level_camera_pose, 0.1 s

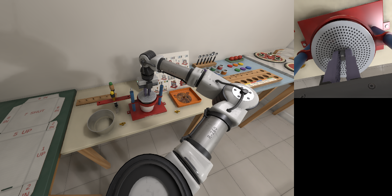R 1 424 452, -1 100 0, 95 1 31, 11. Camera 567, 0 71 70, 100 0 0
R500606363499600500595501531011

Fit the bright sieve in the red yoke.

R500609363499600500595501531000
